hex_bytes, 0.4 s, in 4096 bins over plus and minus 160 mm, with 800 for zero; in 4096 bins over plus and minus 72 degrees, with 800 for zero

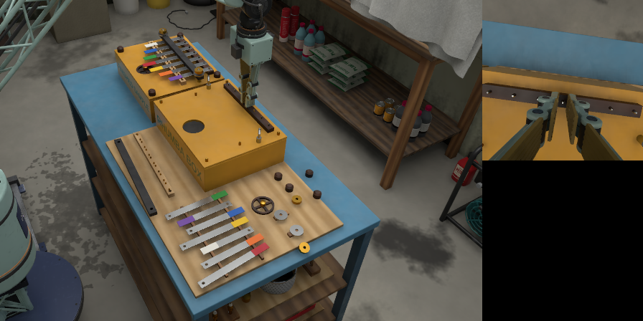R 52 912 1285, 0 100 0, 51 0 -86, 15. Base. Camera 1072, 2 68 73, 100 -3 0

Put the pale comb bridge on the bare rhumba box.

57F7EE61D8007FF699EA2800800800
